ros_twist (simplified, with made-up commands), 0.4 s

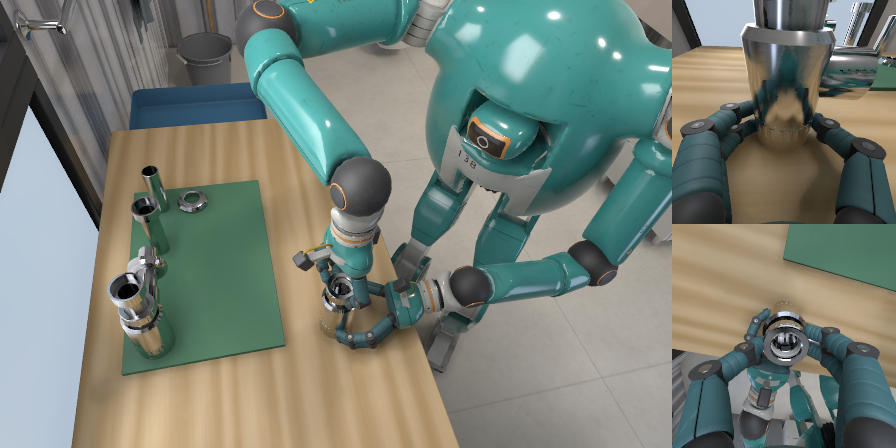R 513 -100 895, 0 -2 -100, -46 -89 1, 41, tips 0 -28 144, 12 28 146, -12 31 146. L 503 -95 785, 65 -71 -27, -74 -67 -1, 54, tips 0 36 145, 12 -36 146, -12 -35 146. Base. Camera 853 57 1508, -56 -30 -77, -55 83 7

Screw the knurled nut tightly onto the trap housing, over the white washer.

right_twist: {linear: {x: 0.001, y: -0.005, z: 0.000}, angular: {x: 0.00, y: 0.01, z: -1.95}}
right_gripper: {position: 0.026}
right_thumb: {thumb_x: 0.000, thumb_y: 0.000, thumb_z: 0.003}
right_index: {index_x: 0.000, index_y: 0.000, index_z: 0.000}
right_middle: {middle_x: 0.000, middle_y: -0.003, middle_z: -0.001}
left_twist: {linear: {x: 0.000, y: 0.000, z: 0.000}, angular: {x: 0.00, y: 0.00, z: 0.00}}
left_gripper: {position: 0.039}
left_thumb: {thumb_x: 0.000, thumb_y: 0.000, thumb_z: 0.000}
left_index: {index_x: 0.000, index_y: 0.000, index_z: 0.000}
left_middle: {middle_x: 0.000, middle_y: 0.000, middle_z: 0.000}
cmd_vel: {linear: {x: 0.000, y: 0.000}, angular: {z: 0.000}}
